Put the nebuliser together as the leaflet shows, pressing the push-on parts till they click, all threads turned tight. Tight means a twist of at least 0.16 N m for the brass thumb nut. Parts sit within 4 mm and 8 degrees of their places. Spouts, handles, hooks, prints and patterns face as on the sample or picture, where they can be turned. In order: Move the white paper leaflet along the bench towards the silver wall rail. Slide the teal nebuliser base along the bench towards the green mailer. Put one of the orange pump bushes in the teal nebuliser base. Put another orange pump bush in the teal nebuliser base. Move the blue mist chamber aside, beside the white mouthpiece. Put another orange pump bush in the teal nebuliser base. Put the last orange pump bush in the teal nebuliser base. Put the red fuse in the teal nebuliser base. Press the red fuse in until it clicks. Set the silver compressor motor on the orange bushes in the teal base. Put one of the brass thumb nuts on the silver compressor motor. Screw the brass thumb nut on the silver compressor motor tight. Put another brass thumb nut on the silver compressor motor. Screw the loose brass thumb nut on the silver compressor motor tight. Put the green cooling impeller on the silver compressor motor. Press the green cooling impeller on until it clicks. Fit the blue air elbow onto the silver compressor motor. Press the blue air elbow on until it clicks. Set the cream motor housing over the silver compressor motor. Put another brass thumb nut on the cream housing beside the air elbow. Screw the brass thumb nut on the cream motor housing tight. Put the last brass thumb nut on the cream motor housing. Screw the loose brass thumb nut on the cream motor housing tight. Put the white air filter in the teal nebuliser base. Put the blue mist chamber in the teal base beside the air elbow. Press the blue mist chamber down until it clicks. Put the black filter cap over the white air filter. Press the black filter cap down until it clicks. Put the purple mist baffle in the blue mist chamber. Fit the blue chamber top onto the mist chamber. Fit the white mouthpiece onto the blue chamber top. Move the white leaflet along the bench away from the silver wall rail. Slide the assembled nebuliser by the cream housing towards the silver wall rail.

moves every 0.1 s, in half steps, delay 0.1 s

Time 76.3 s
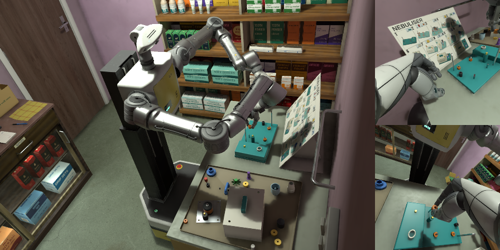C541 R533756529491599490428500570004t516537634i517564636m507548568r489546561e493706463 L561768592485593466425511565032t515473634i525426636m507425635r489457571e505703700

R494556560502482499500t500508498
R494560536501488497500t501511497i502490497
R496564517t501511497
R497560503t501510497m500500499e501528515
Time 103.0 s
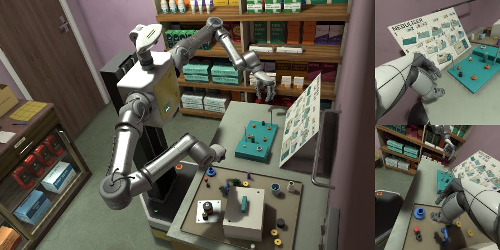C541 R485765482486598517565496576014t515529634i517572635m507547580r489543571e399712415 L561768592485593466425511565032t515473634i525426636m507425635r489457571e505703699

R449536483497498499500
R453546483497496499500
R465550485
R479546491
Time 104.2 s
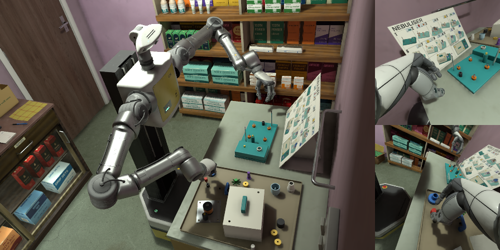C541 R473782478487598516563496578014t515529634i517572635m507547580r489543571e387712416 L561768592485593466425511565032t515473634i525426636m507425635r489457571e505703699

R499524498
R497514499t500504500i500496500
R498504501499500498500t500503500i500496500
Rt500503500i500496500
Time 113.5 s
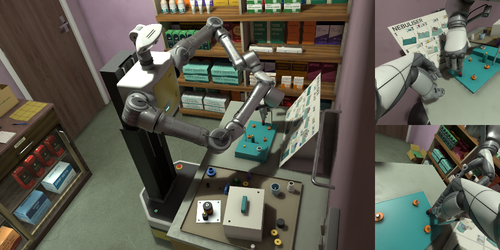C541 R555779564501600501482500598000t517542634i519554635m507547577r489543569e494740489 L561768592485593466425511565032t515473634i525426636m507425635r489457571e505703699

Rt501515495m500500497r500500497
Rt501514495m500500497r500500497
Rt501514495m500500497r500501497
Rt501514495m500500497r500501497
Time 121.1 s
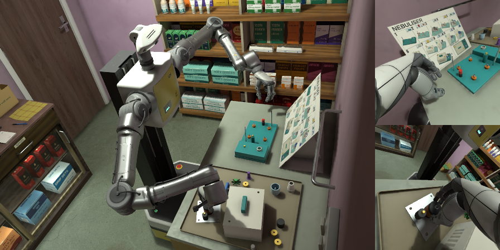C541 R474782439500600500464500593037t514523634i526576636m506577635r489544571e401727417 L561768592485593466425511565032t515473634i525426636m507425635r489457571e505703699

Rt502524494i498489497m500490496r500500497
Rt503530491i498486496m500487495r500500497
R498496501t502528491i498486496r500500497
R498482505t502523494m500490497r500500497
R496462512t501520495i499487497m500491498r500500497
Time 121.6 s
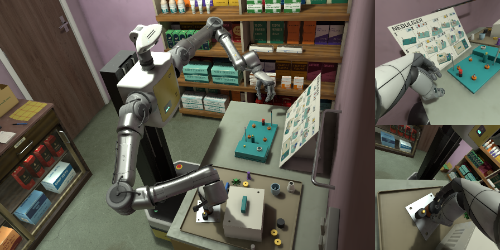C541 R474783439500600500464500593033t515526634i526575635m507574634r489544568e401727417 L561768592485593466425511565032t515473634i525426636m507425635r489457571e505703699

R501442532500502500500t501522494m500490497r500500497
R504430552500504500500t501522494r500501497
R515428575500506500500t501521494i498488497m499491497r500501497
R525432589500506500500t501518496i498490498m499492498r500501497
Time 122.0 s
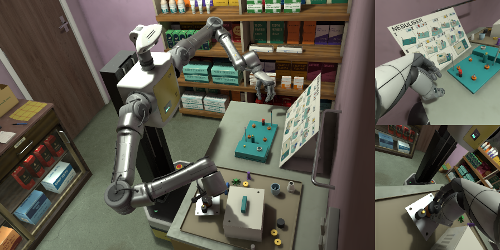C541 R474775443500600500465500594033t514525634i527575636m507574635r489544564e401723416 L561768592485593466425511565032t515473634i525426636m507425635r489457571e505703700

R534438596500506500500t501515497i498491498m499493498
R539446599502508499500t501514497m500494498r500501498
R543452599502508499500t501513497i499491498m500495498
R545454598502508499500t500512497i499492498m500496499r499501499
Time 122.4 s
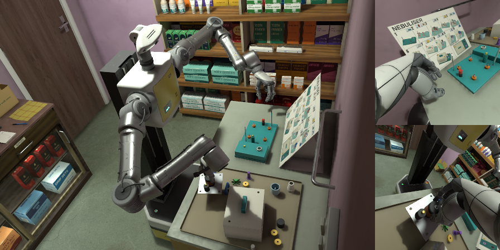C541 R481761463500600499470501595034t514525634i526575636m506574635r489545561e410723416 L561768592485593466425511565032t515473634i525426636m507425635r489457571e505703699

R550456599502508499500t500512498
R552460600502510499500t500512498
R556464599502508499500t501514497i499491498m500494498
R558468598502508499500t501514497m500495498
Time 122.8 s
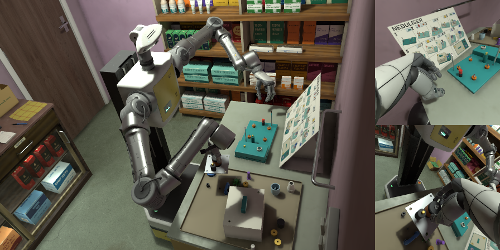C541 R491753483500600499475501597034t514524634i526575636m506574635r488546560e428726419 L561768592485593466425511565032t515473634i525426636m507425635r489457571e505703699

R560470597502508499500t501513497i499492498
R562472598501510497500t500513497m500496499
R566476597501510497500t500512497i498493498
R567480595501510497500t500512497
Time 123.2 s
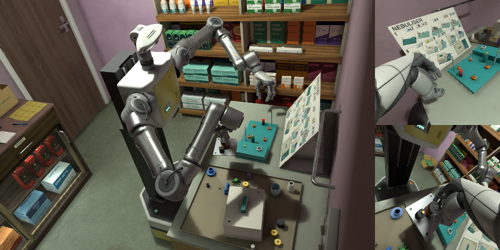C541 R501749500499600500480500598034t514524634i526575636m506574635r488546560e449727427 L561768592485593466425511565032t515473634i525426636m507425635r489457571e505703700

R568482592501508497500t500512497
R570486591501508497500t501516496i499491498m500494498
R574492590501510497500t501519496i499489498m500493498
R578498588501510497500t501520495i499488497m500492497
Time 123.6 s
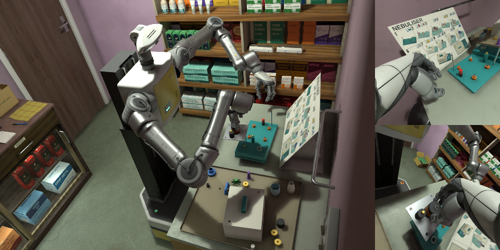C541 R517745521499600499487501599034t514525634i526575636m506574635r488546560e468726439 L561769592485593466425511565032t515473634i525426636m507425635r489457571e505703700

R580506583501510497500t501521495i498487497m500491497
R579514580501508497500t501518496i498488497m500492498
R574526568501508497500t501517496i498489497m500493498
R567538554501506497500t500516496i499490497m500494498
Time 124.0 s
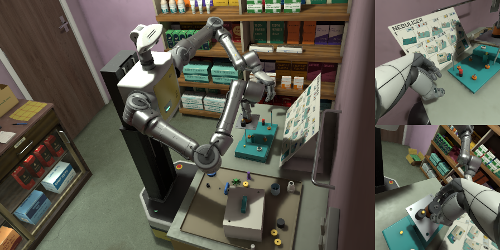C541 R534747539499600500493500600033t514525634i526575636m506574635r488546560e483726454 L561769592485593466425511565032t515473634i525426636m507425635r489457571e505703700

R554550537501506497500t500514497i499491498m500495499
R541558523t500513497
R523564511t500513497
R509568501t500512497i498492498
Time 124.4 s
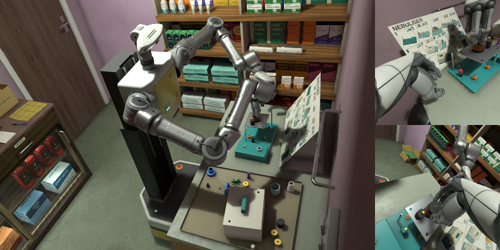C541 R545756547499600500496500600034t514525634i526575636m506574635r488546560e489729465 L561769592485593466425511565032t515473634i525426636m507425635r489457571e505703700

R501560497t500511498m500496499
R499544498t500511498i499493498
R497522499t500512497i499492498
Rt500513497
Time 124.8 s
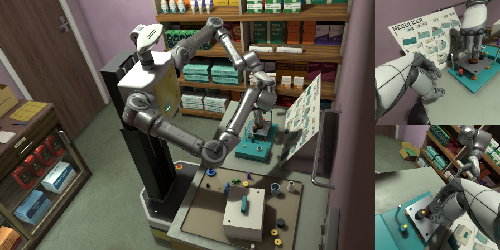C541 R547769548500600500497500600034t514524634i526575636m506574636r488546560e487736467 L561768592485593466425511565032t515473634i525426636m507425635r489457571e505703700

Rt500514497m500495498
R497494499t500515497i499491498
Rt500516497m500494498
Rt500516497
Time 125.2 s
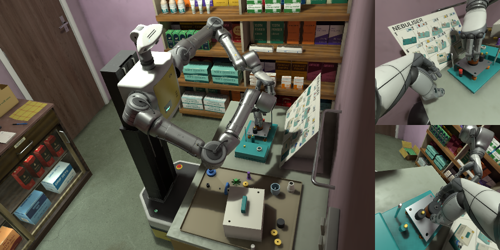C541 R547771548500600500497500600034t514524634i526575636m506574635r488546560e486737467 L561769592485593466425511565032t515473634i525426636m507425635r489457571e505703700

R497494499t500516497
R497494497t500514497m500495498
Rt500513497i499492498m500496498
Rt500511498i499493499m500497499
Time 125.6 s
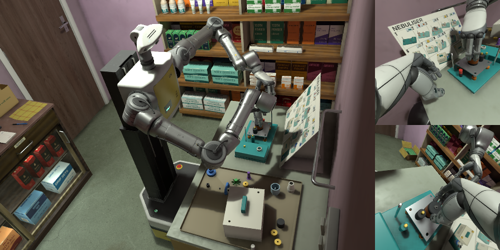C541 R547771548500600500497500600034t514524634i526575636m506574635r488546560e486736466 L561769592485593466425511565032t515473634i525426636m507425635r489457571e505703700

Rt500510498
Rt500510498
R497496499499502503500t500509498i499493498
R500500500498506507500t499508498i499494498m500497499r500500501
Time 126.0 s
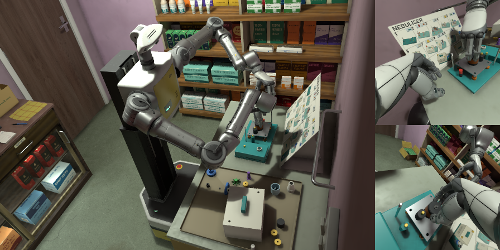C541 R547771548500600500497500600034t514524634i526575636m507574635r488546560e486737466 L561769592485593466425511565032t515473634i525426636m507425635r489457571e505703700

R500502500496506508500t499507499m500498500r501500502
R498504501t500509498m500498499
R497502499t500513497i499493498m500496498
R497504499t500516497i498492498m500495498
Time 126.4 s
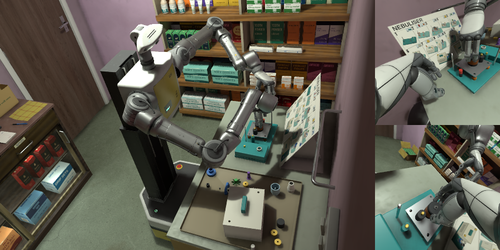C541 R547773548496600499500501600035t514524634i526575636m506574635r489546562e487736468 L561769592485593466425511565032t515473634i525426636m507425635r489457571e505703700

R497504499t500517496i498490498m500494498r500500499
R497504499t501519495i498489497m500492498
R497504499t501519495
R497504499t500517496m500493498
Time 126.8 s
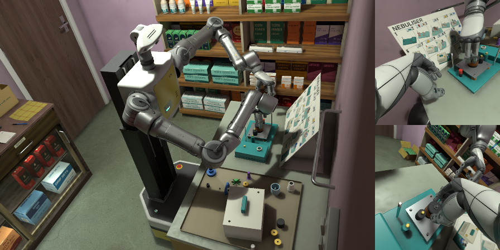C541 R547774548496600499500501600033t514525634i526575636m507574635r489546561e487737468 L561769592485593466425511565032t515473634i525426636m507425635r489457571e505703700

R497504499t500516496m500494498
R497504499t500515497i499490498
Rt500515497m500495498
Rt500515497i499491498
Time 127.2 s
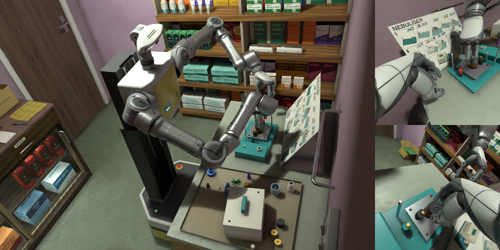C541 R547776548496600499500501600034t514524634i526574635m507573635r489546561e486738468 L561768592485593466425511565032t515473634i525426636m507425635r489457571e505703700

R497498499t500514497
Rt500513497i499492498m500496499
Rt500513497
Rt500513497m500497499
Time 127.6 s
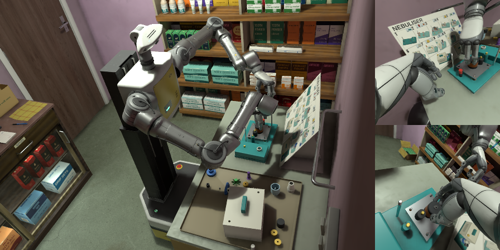C541 R547776548496600499500501600035t514524634i526575635m506574635r489546561e486738468 L561768592485593466425511565032t515473634i525426636m507425635r489457571e505703700

R497500499t500506499i499496499m500498499
Rt500500501i499500500m500499500
R496498500t500499500i500501500m500501500
hold
R497498499t500500499i500501500m500501500
Rt500499500i500501500m500502500
Rt499495500i500506500m500506500r500500501
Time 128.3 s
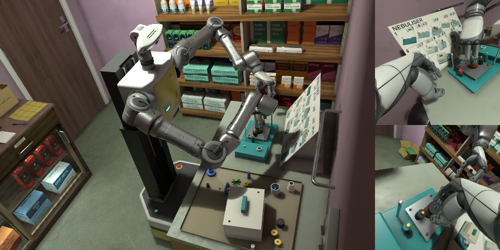C541 R547776548496600499500501600038t514522634i526576636m506575635r489546561e486738468 L561769592485593466425511565032t515473634i525426636m507425635r489457571e505703700

Rt499493500i500509500m500509500r500498505
Rt499496500i500507500r500497507
Rr500498507
Rr500499505
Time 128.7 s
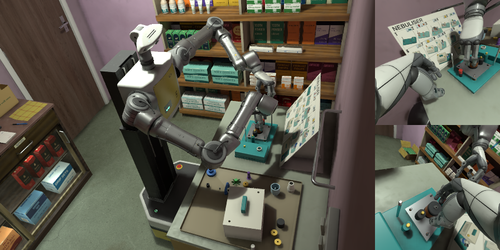C541 R547776548496600498500502600052t513516634i526584636m507584635r489544566e486738468 L561768592485593466425511565032t515473634i525426636m507425635r489457571e505703700

R497488497t501506500i499496500m500496500r500500504
R498474494t501507500i499495500m500495500
R497460482502504499500i500495500m500495500
R496454465502508499500t500501500i500499500m500499500
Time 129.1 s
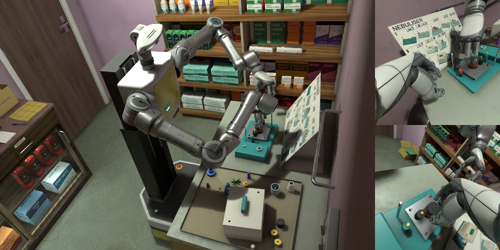C541 R547773547496600499500501600043t514522634i525581636m506580635r489543571e487737467 L561769592485593466425511565032t515473634i525426636m507425635r489457571e505703700

R492454439500514500500t501509498i500495499m500496499r500500499
R492458415500520500500t500501500i500498500m500499500r499500500
R492464398500524500500t500506499i500497500m500497500r500500499
R491472390500526500500t501514497i499493499m500493498r500500497
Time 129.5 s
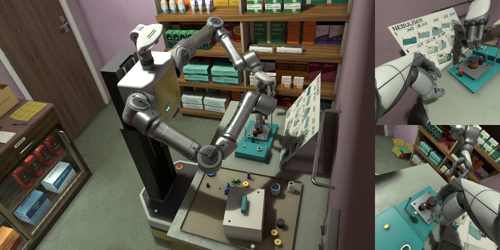C541 R546764534496600500511501599035t515527634i526577635m506577635r489543571e482734458 L561768592485593466425511565032t515473634i525426636m507425635r489457571e505703700

R490478386500526500500t500498500i500499500m500499500r500500501
R491482384500526500500t499494501i500502500r500500501
R490486382500528500500r500500502
R490490382499528498500
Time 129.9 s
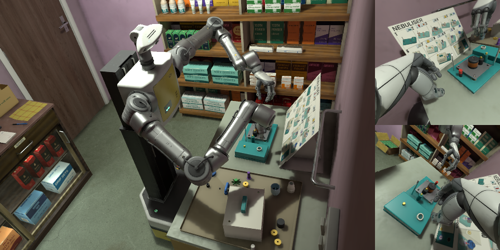C541 R545760510497600501530500595033t515527634i525576635m506576635r489543571e471732444 L561768592485593466425511565032t515473634i525426636m507425635r489457571e505703700

R490494382499528498500
R490496382500528500500e442484453
R491498384498526501500
R491500384497526499500
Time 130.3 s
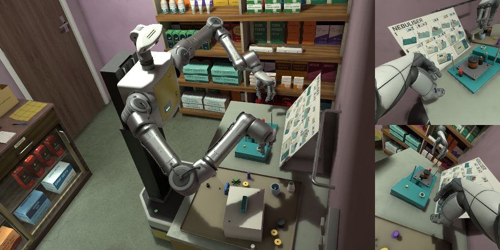C541 R544759487498600501548500588036t514525634i525577635m506576635r489543571e458730433 L561768592485593466425511565032t515473634i525426636m507425635r489457571e505703700

R490502382499528498500
R490504382499528498500
R491508384498526501500
R491510384498526501500
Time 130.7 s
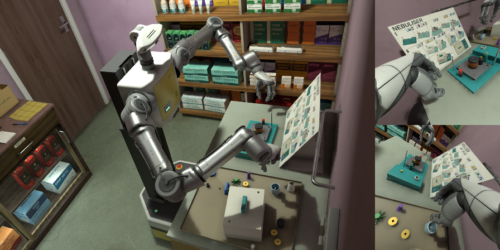C541 R542760465499600501562500578036t514525634i525577635m506576635r489543571e446728426 L561768592485593466425511565032t515473634i525426636m507425635r489457571e505703700

R492512386499528498500
R491514384499528498500
R489516385497528499500
R492518386497528499500
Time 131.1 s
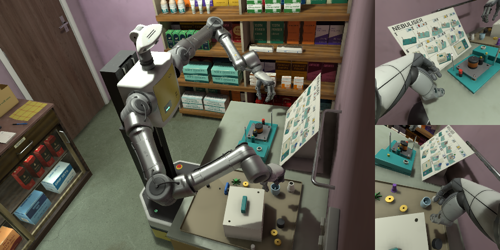C541 R541763439499600502578500563036t514525634i525577635m506576635r489543571e438727422 L561768592485593466425511565032t515473634i525426636m507425635r489457571e505703700

R490524388497526499500
R490530388497526499500
R491534390497526499500
R493540396497526499500
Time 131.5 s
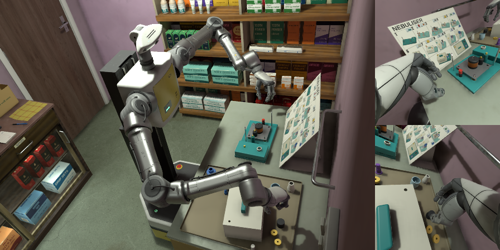C541 R539768415500600501588500547036t514525634i525577635m506576635r489543571e434727421 L561768592485593466425511565032t515473634i525426636m507425635r489457571e505703700

R495548412497522499500
R495556429497516499500
R495554453497512499500
R497548475
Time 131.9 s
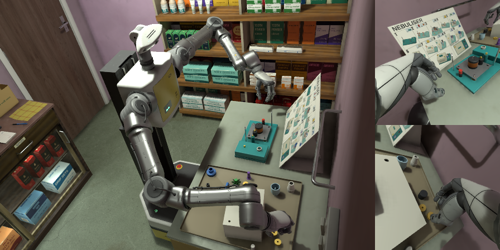C541 R538777399500600501594500535036t514525634i525577635m506576635r489543571e436729422 L561768592485593466425511565032t515473634i525426636m507425635r489457571e505703700

R500534494e511508507
hold
hold
hold
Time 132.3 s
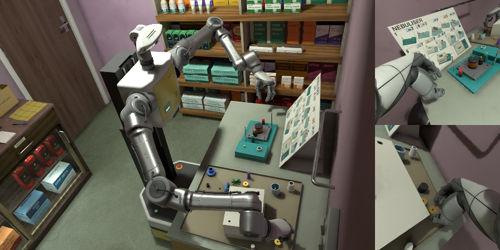C541 R538785396500600500595500533036t514525634i525577635m506576635r489543571e437731423 L561768592485593466425511565032t515473634i525426636m507425635r489457571e505703700

R496498501
R498506501
R501518502500502500500
R501526502t501504500i500497500m500497500
R499524503t501507500i500494500m500494500
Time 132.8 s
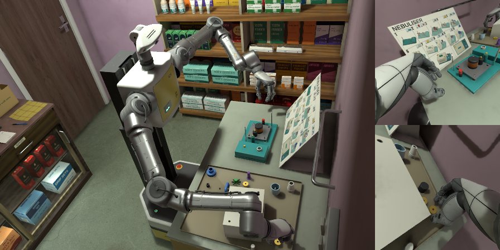C541 R538786396500600500595500532036t514525634i525577635m506576635r489543571e437732423 L561768592485593466425511565032t515473634i525426636m507425635r489457571e505703700

R499516503t501505500i500491500m500491500
Rt501504500i500496500m500496500
Rt501504500i500496500m500496500
Ri500497500
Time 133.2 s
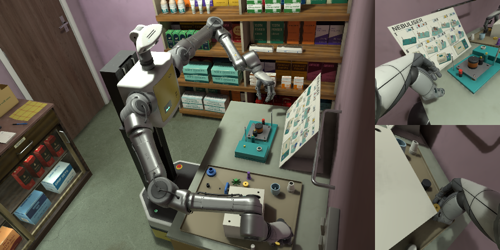C541 R539790396500600500595500532023t515530634i525569635m506569635r489543571e438733424 L561768592485593466425511565032t515473634i525426636m507425635r489457571e505703700

Rt501504500
Rt500503499i500499499m500499499
Rt500507498i499498499m500497499r500500497
Rt500508497i499497499m500496498
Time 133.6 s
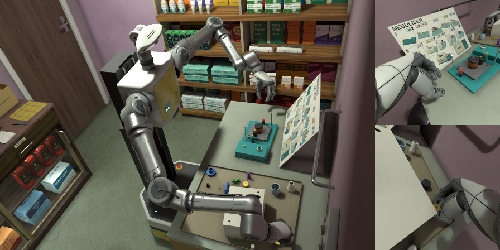C541 R539790396500600500595500532020t516532635i526568635m506568635r489543571e437733424 L561768592485593466425511565032t515473634i525426636m507425635r489457571e505703700

Rt501509497i499495499m500495498r500500497
R497498503t500508498r500500497
Rt500508498r500500497
Rt500508498r500500497
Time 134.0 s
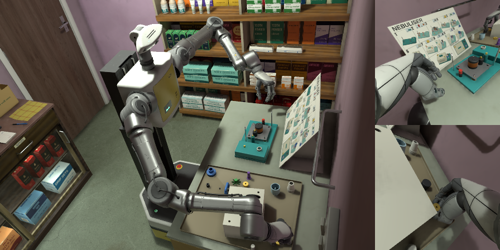C541 R539790396500600500595500532018t516534634i525568635m507567635r489543568e437733424 L561768592485593466425511565032t515473634i525426636m507425635r489457571e505703700

Rt500509498r500501497
Rt500509498m500495499r500501497
R498494501t500510498r500501497
R499480503t500510497m500495498r500501497
